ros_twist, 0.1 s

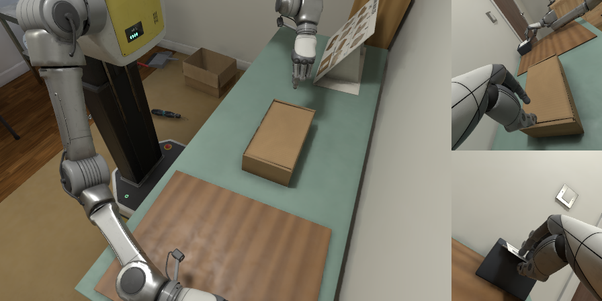R 727 -549 887, 79 3 -62, 62 3 79, 12, tips 16 34 135, 25 62 136, 6 62 136, -11 58 132. L 594 164 972, 6 -16 -98, -35 92 -18, 11, tips 15 -32 135, 17 -70 135, 7 -48 80, -11 -44 72. Base. Camera 726 -633 1525, -29 58 -76, 90 44 0

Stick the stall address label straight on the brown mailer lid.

right_twist: {linear: {x: 0.000, y: 0.000, z: 0.000}, angular: {x: 0.00, y: 0.00, z: 0.00}}
right_gripper: {position: 0.006}
right_thumb: {thumb_x: 0.003, thumb_y: 0.015, thumb_z: 0.000}
right_index: {index_x: 0.001, index_y: 0.039, index_z: 0.002}
right_middle: {middle_x: 0.000, middle_y: 0.003, middle_z: 0.014}
right_ring: {ring_x: 0.000, ring_y: 0.000, ring_z: 0.000}
left_twist: {linear: {x: 0.000, y: 0.000, z: 0.000}, angular: {x: 0.00, y: 0.00, z: 0.00}}
left_gripper: {position: 0.012}
left_thumb: {thumb_x: 0.000, thumb_y: 0.000, thumb_z: 0.000}
left_index: {index_x: 0.000, index_y: 0.000, index_z: 0.000}
left_middle: {middle_x: 0.000, middle_y: 0.000, middle_z: 0.000}
left_ring: {ring_x: 0.000, ring_y: 0.000, ring_z: 0.000}
cmd_vel: {linear: {x: 0.000, y: 0.000}, angular: {z: 0.00}}
